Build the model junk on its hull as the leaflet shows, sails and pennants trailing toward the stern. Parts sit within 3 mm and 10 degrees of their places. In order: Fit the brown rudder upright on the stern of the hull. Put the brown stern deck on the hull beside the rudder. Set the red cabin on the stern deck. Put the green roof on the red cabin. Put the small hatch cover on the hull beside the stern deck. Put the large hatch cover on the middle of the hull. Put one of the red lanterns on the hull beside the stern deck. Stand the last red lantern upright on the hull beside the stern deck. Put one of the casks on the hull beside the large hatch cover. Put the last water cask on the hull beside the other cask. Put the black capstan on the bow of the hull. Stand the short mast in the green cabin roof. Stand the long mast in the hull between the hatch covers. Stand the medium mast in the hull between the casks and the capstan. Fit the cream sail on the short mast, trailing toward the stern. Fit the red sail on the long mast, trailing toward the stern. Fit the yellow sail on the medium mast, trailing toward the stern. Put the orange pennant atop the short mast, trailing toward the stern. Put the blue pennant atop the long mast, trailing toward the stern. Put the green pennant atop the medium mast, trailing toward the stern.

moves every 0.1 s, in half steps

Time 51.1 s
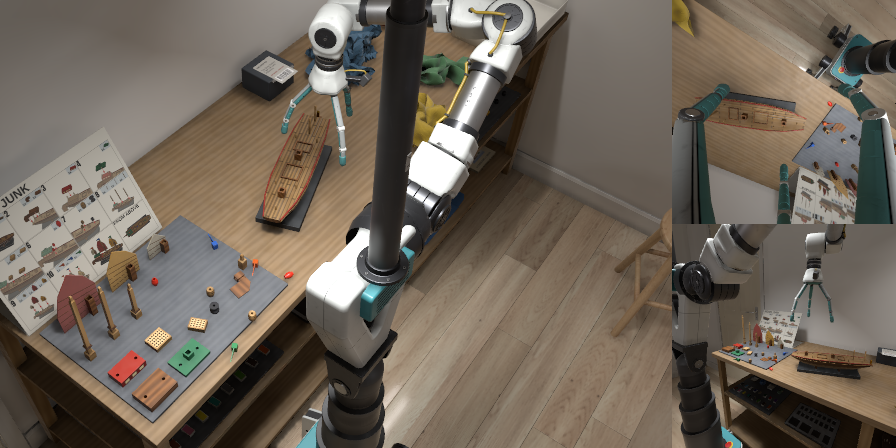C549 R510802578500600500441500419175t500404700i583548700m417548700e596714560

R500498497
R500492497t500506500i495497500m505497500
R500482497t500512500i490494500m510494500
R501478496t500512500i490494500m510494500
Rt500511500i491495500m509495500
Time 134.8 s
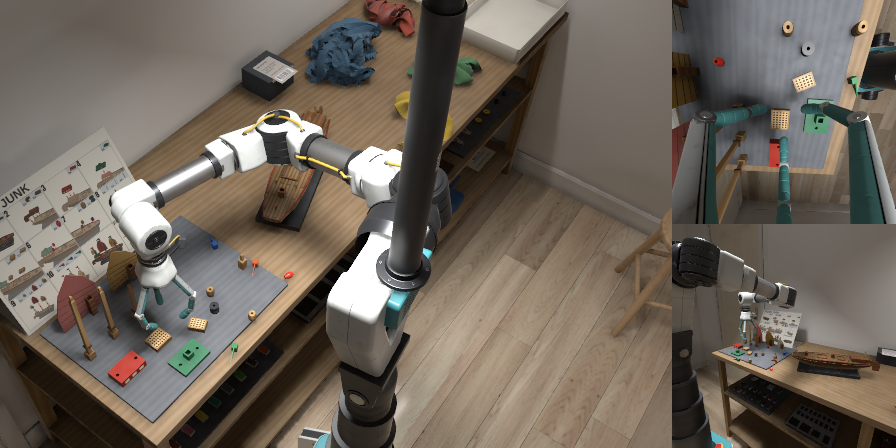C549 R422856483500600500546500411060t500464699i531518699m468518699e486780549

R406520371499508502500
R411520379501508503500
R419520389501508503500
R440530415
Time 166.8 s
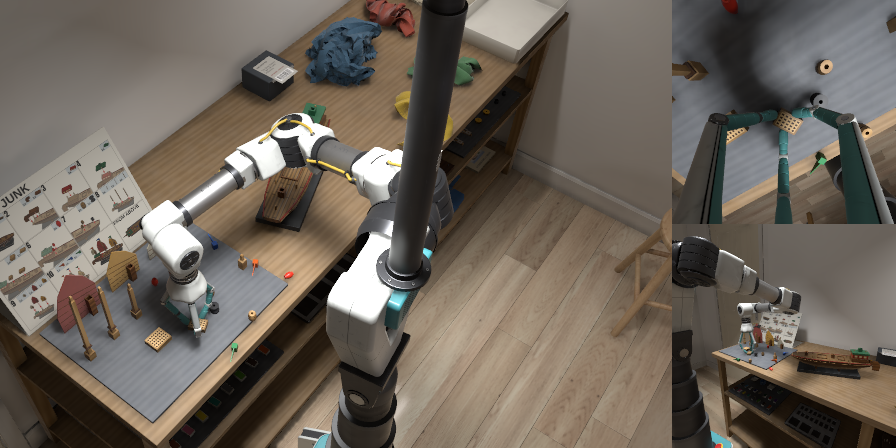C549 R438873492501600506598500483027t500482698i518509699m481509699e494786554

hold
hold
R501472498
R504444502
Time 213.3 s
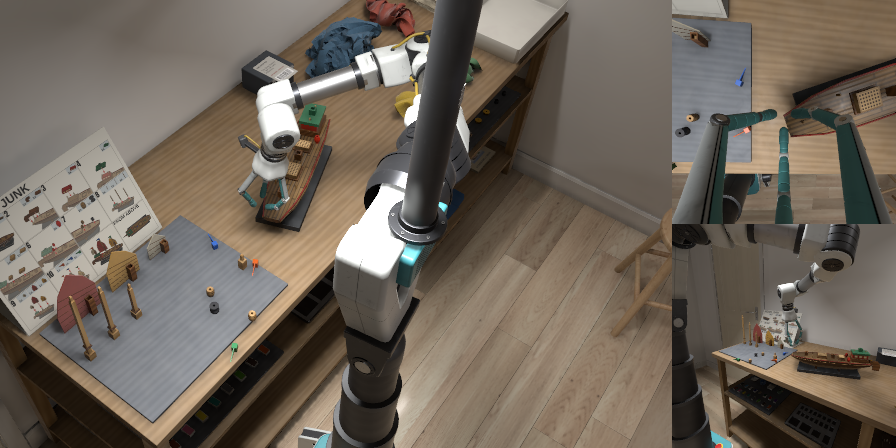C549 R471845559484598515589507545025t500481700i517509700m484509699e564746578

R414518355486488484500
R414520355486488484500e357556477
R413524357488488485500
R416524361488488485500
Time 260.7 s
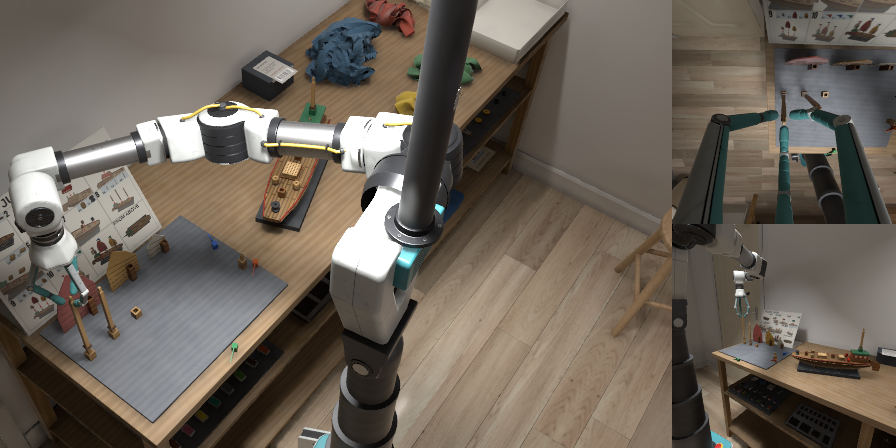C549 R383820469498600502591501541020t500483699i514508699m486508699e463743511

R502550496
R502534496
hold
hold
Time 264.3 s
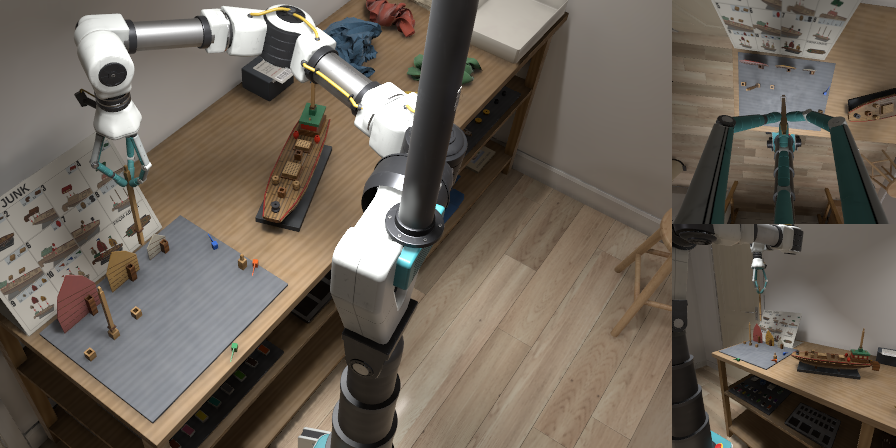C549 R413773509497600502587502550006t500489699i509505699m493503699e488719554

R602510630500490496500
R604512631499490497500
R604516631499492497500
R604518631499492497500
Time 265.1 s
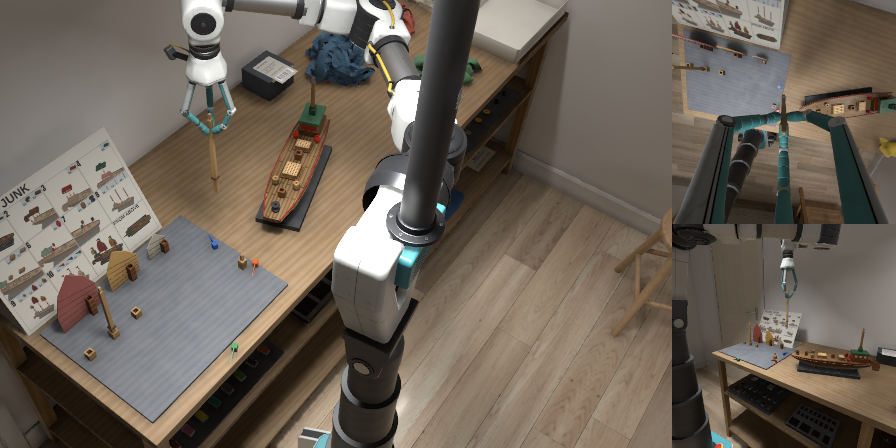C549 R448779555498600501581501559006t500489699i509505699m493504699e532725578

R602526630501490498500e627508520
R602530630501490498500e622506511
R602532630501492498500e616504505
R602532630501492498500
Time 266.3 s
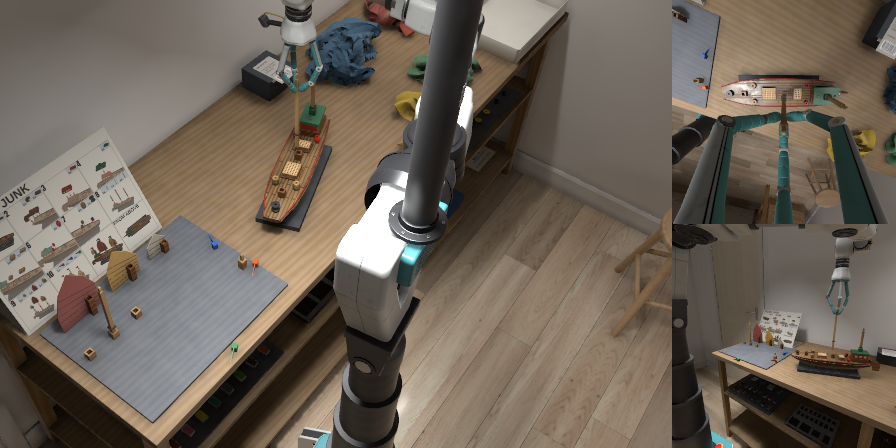C549 R493799615500600500571500571006t500489699i509505699m493503699e574729578

R505518503502500501500
hold
hold
hold
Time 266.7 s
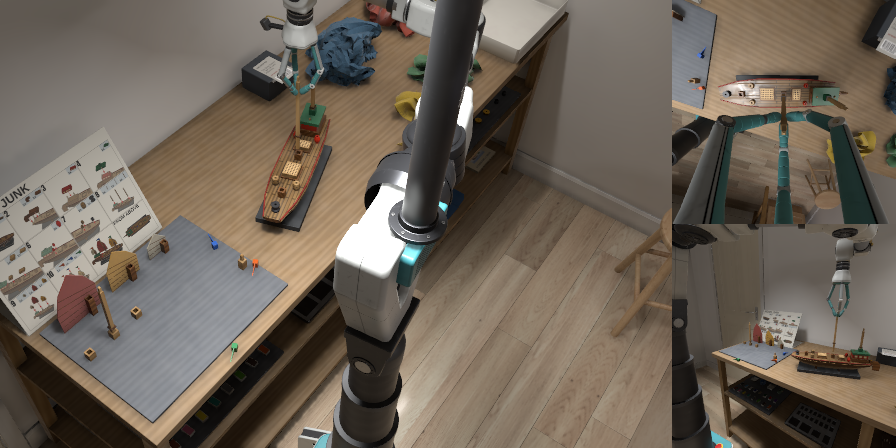C549 R493800615500600500571500571006t500489699i509505699m493503699e575729578

R500498496
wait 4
R500496496
hold
hold
R505506496500498500500
R506516496500496500500
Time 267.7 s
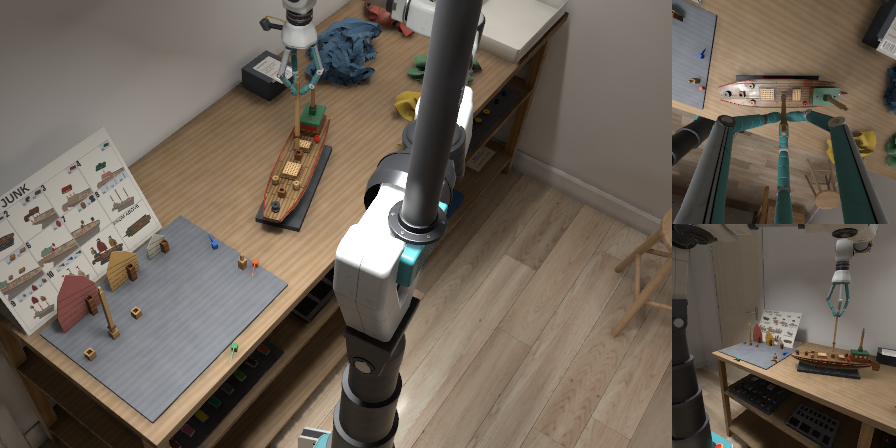C549 R493800615500600501571500571006t500489699i509505699m493503699e575729578

R506516496
hold
hold
hold
R502496496
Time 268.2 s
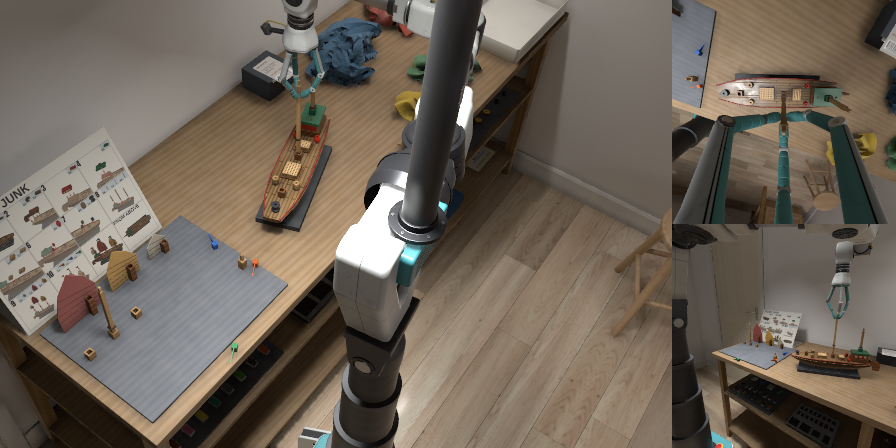C549 R494803615500600500570500572006t500489699i509505699m493503699e576730578

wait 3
R502498496499500502500
R504502497
R504506497
R502510496
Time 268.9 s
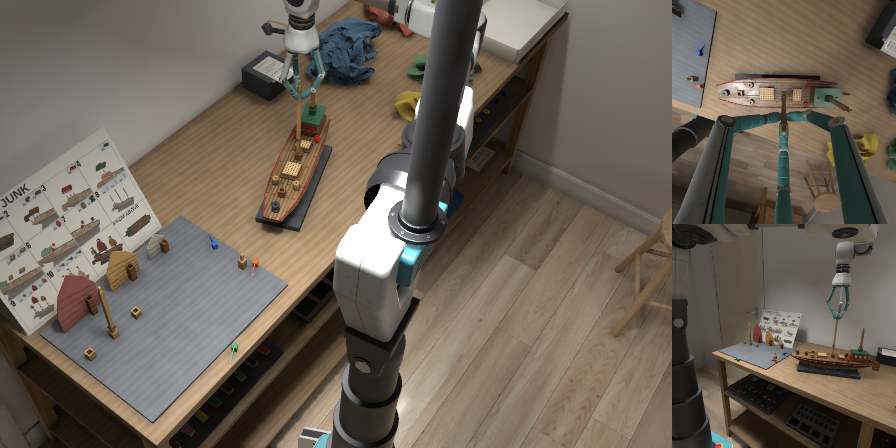C549 R494804615499600500570501572006t500489699i509505699m493503699e576730578

R500512496
R500512496
R502512496
R502512496
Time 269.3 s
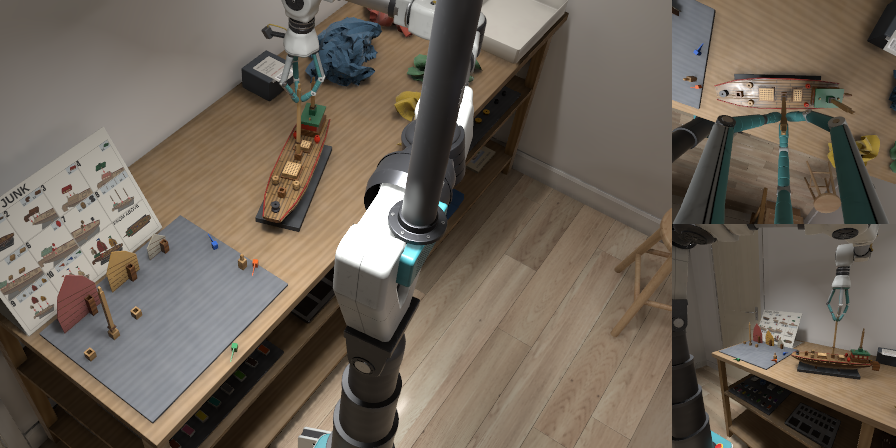C549 R494806615499600500570501572006t500489699i509505699m493503699e576730578

R502510496
R500510496
R500510496
R500512496
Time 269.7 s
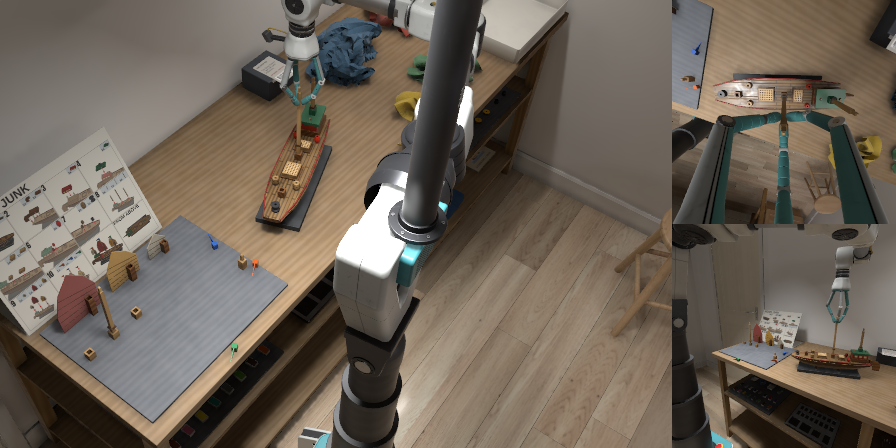C549 R494809615499600500570501572006t500489699i509505699m493503699e576731578

R501510498
hold
hold
R502502496
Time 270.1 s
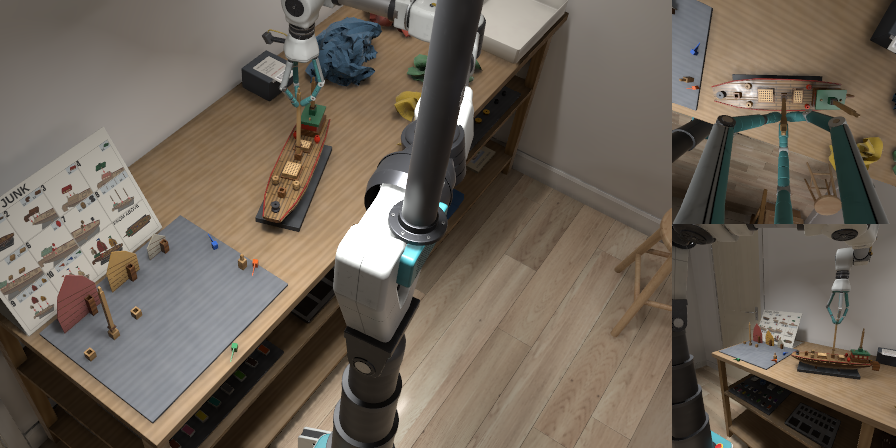C549 R494810615499600500570501572006t500490699i508505699m493503699e576731578

hold
hold
R502496496
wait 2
Rm502500499
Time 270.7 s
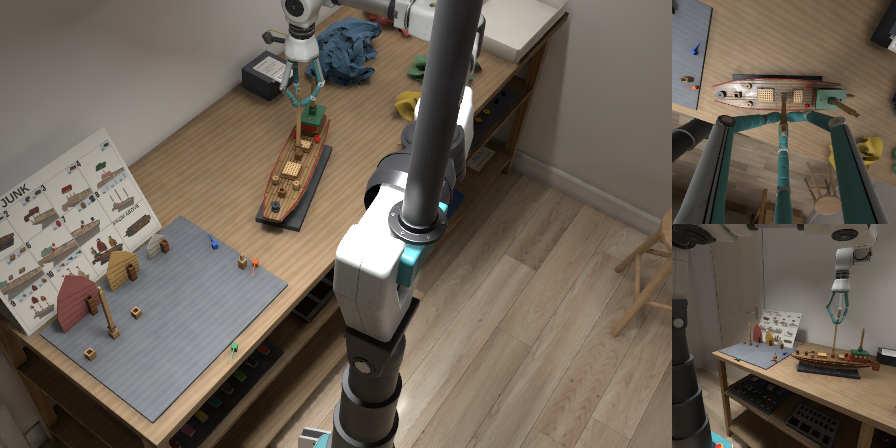C549 R494810615499600500570501572006t500490699i508505699m493503699e576731578

hold
hold
Rt500503499i497497499m501499500
Rt500499500i500499500m500499500
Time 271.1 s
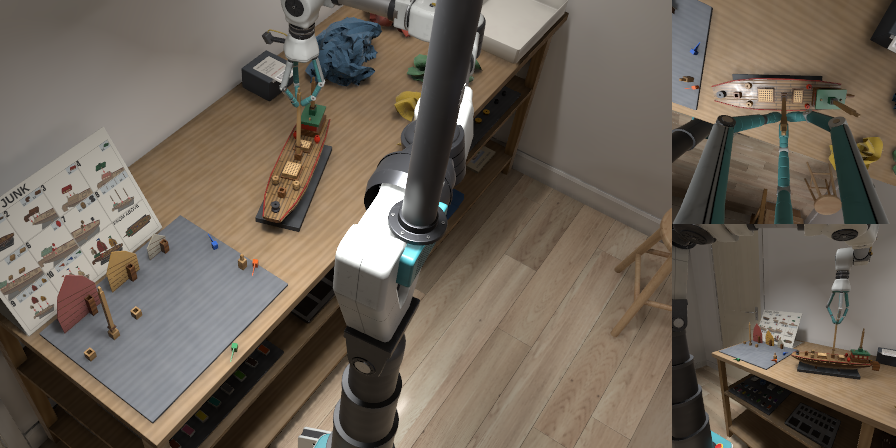C549 R494810615499600500570501572006t500489699i508505699m493504699e576731578

Ri501500500m499500500
Rt500498500i501501500m498501500
Rt500498500i502501500m498502500
Rm498502500
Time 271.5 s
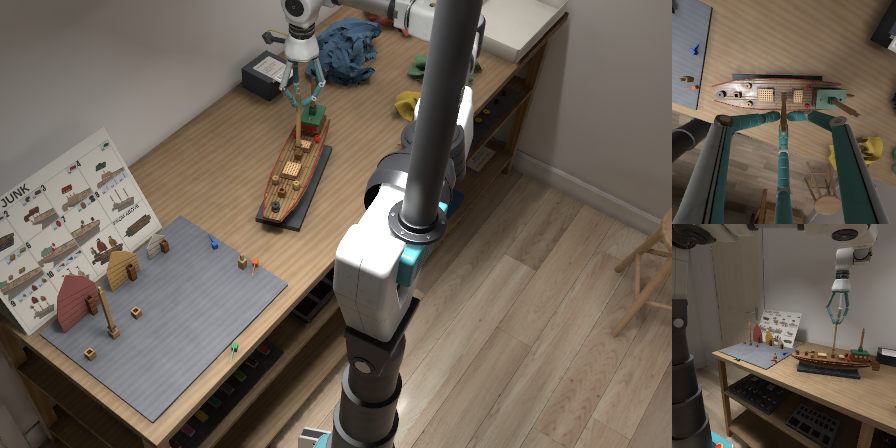C549 R494810615499600500570501572011t500486699i510506699m491505699e576731578

Ri502501500m497502500
hold
Rt500499500m498502500
Ri501500500
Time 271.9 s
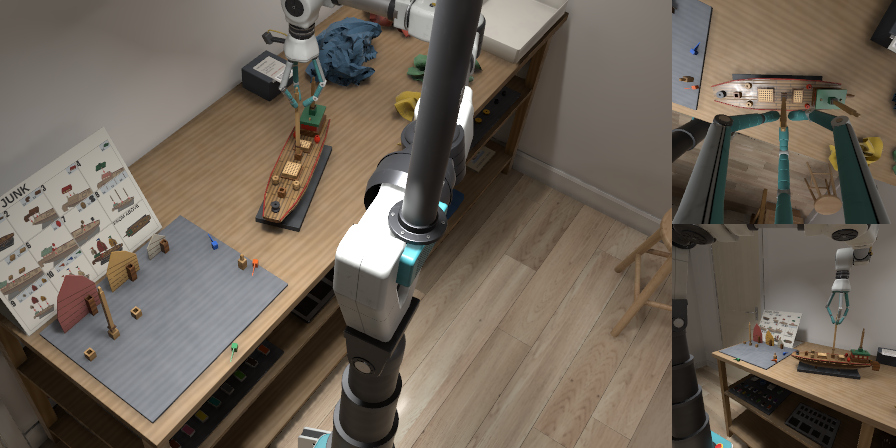C549 R494810615499600500570501572015t500486699i512507699m488506699e576731578

hold
Rm499500501
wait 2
R502472496
R502444496
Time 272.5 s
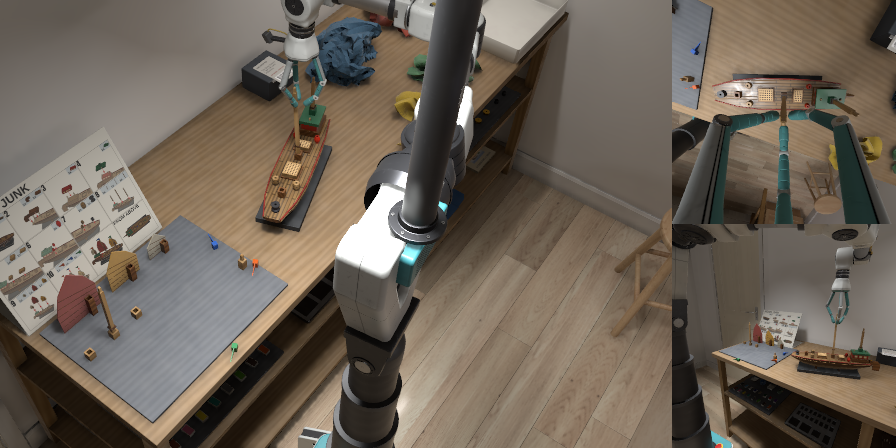C549 R494808615499600500570501572017t500485699i513507699m487507700e576731578

R500412496
R494402486
R471420456
R443450422501498498500t500498500i502501500m499501500
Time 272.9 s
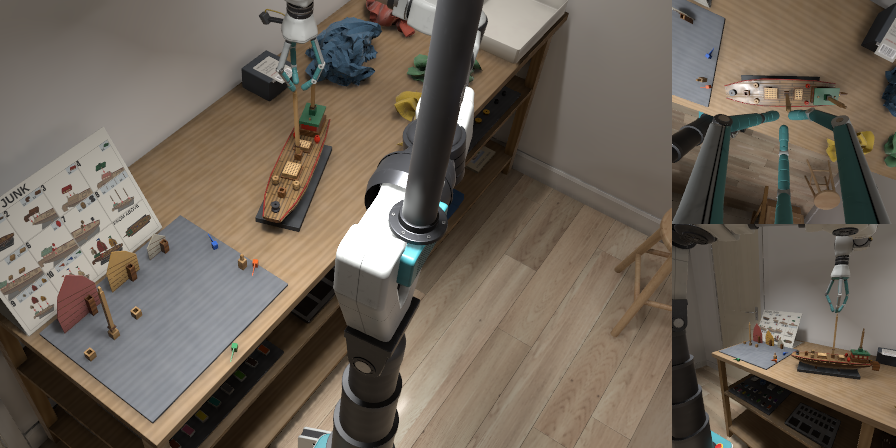C549 R492795613498600500570501572017t500485699i513507699m487507700e576728578

R418480393501496498500
R404498375501494498500i501501500
R400508366
R399510363500496500500e419506508
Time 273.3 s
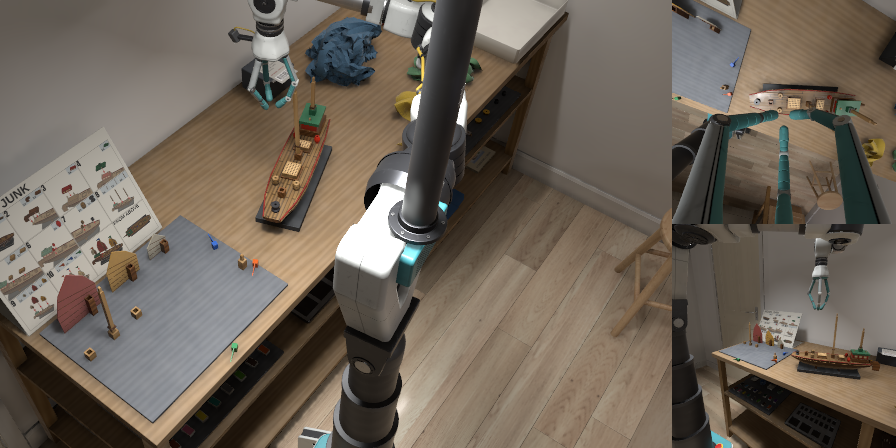C549 R478793595499600501568500573020t500483699i514508699m486508700e565730580

R399512363499496502500
R397512362499494502500
R399514363
R399516363500494500500
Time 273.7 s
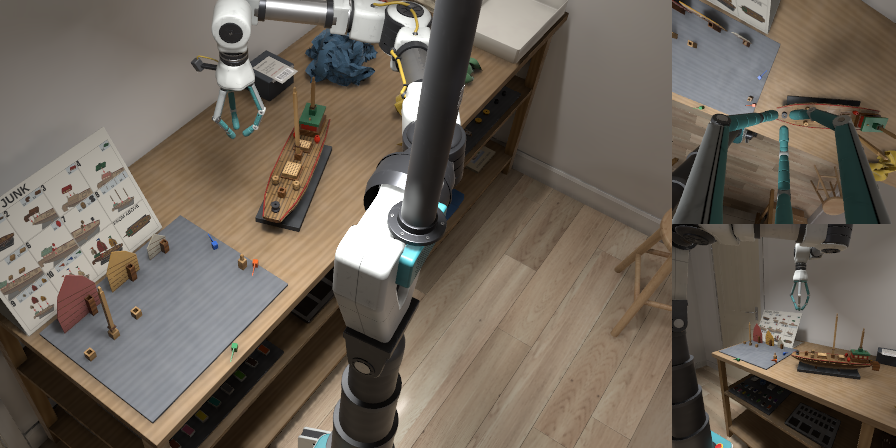C549 R458796569499600501566500575020t500483699i514508699m486508700e548731580

R399520363
R399522363500494500500
R399524363
R401526364499494502500
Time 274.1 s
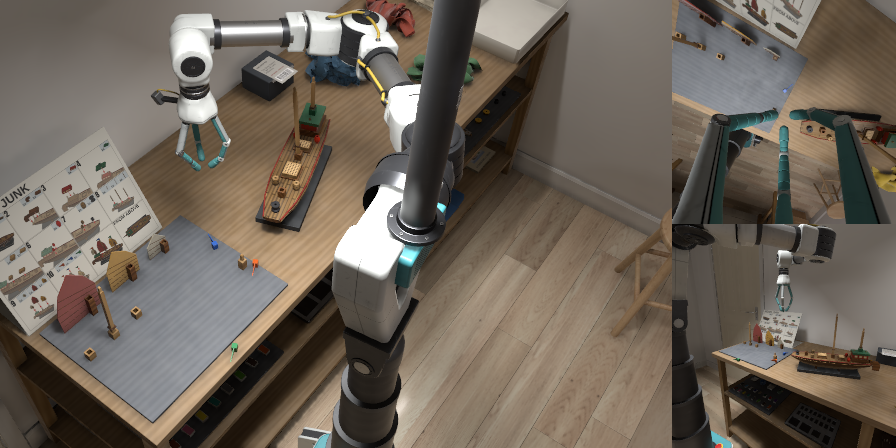C549 R440800547500600501563499577020t500483699i514508699m486508700e526734576

R401530364
R402532367499494502500e380516441
R402534367
R402536367500494500500
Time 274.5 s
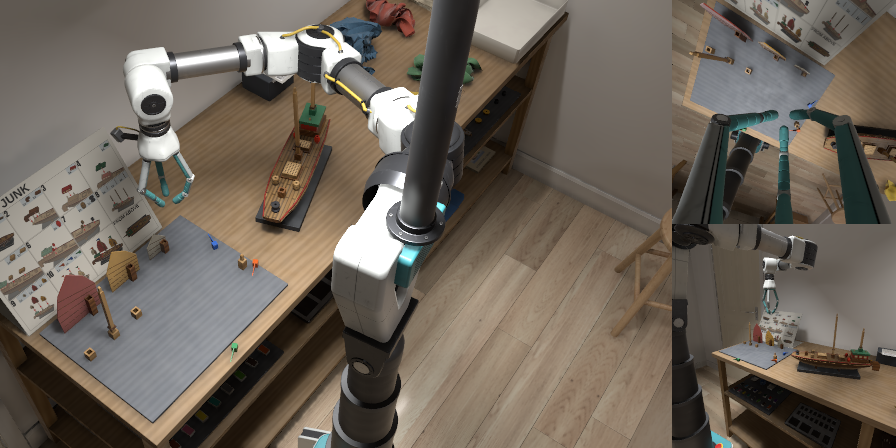C549 R425806527500600500561500579020t500483699i514508699m486508700e505737566

R403538365
R403540368501496503500
R406538371501496503500
R410538378501494503500
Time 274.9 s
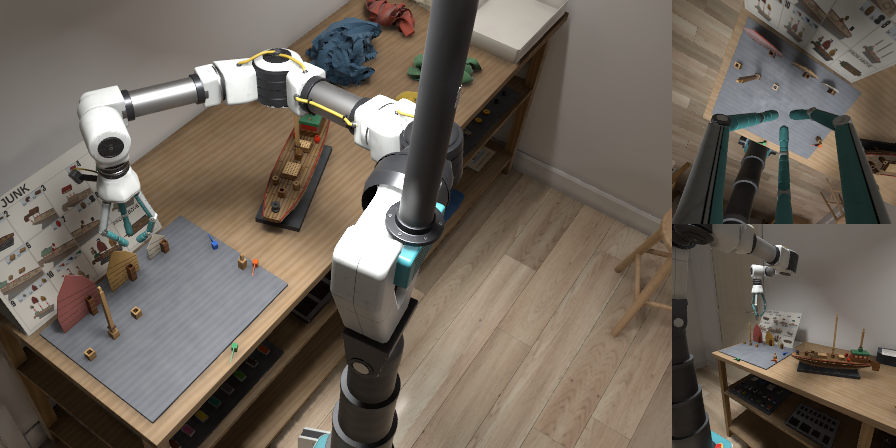C549 R406813503500600500559500581020t500483699i514508699m486508700e485740550

R413536384
R422536393499496502500
R442540419
R465544449501498503500
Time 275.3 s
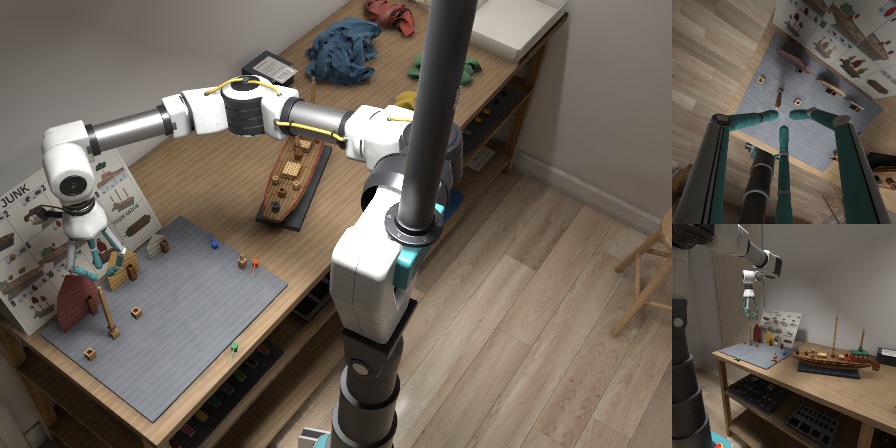C549 R394820486501600500557499582020t500483699i514508699m486508700e472743531

R485534477
hold
hold
R502498496
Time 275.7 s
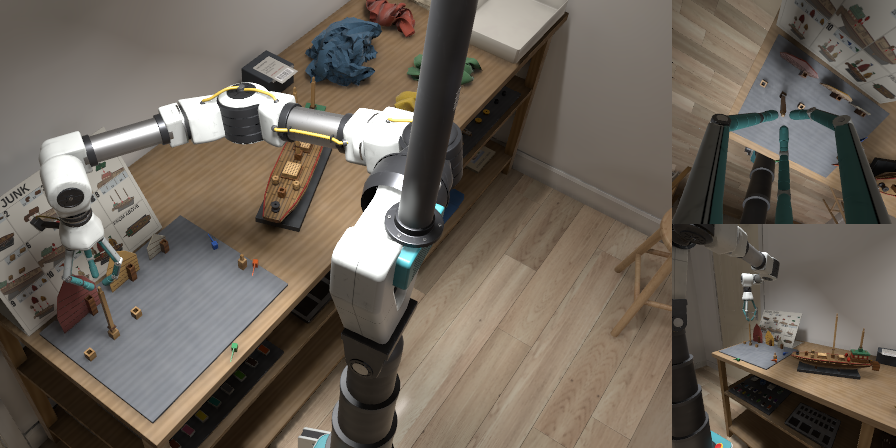C549 R393824485500600501557500582020t500483699i514508699m486508700e470745528

hold
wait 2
R502518496498502499500
R502540496498504499500
R502558496
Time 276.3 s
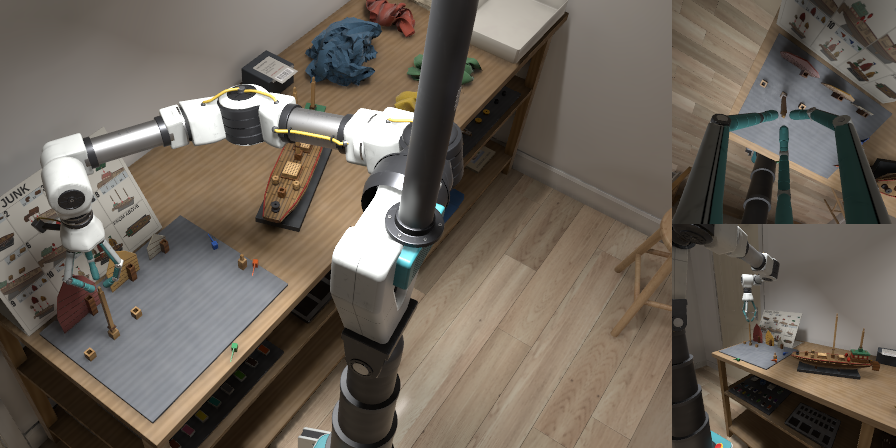C549 R393826484500600500558500582020t500483699i514508699m486508700e471747528

R500562496
R502560496500502500500
R501552498
R501536498
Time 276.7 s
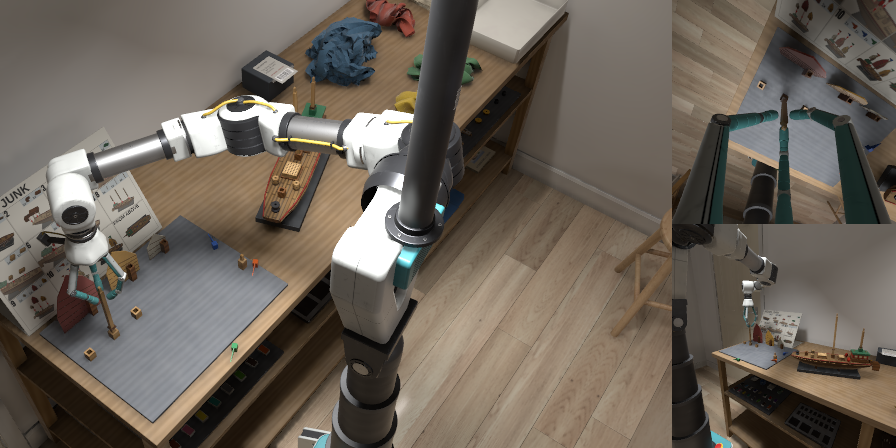C549 R393837484500600500559500581020t500483699i514508699m486508700e471752526

hold
hold
Rt500502500i498499500m503498500
Rt500504500i496497500m505497500
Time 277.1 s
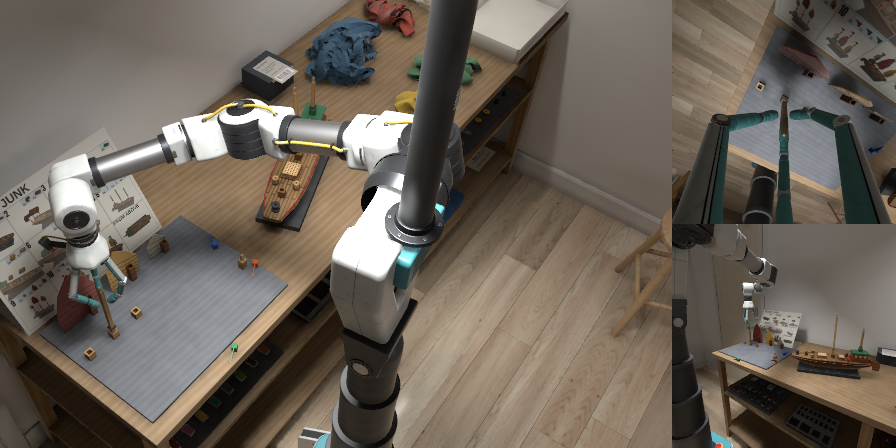C549 R392839484500600500559500581019t500484699i514508699m487508700e471753525

Rt500504500m505497500
Rt500504500i496497500m505497500
Rt500504500i496498500m505497500
Rt500504500i499500500m501499499
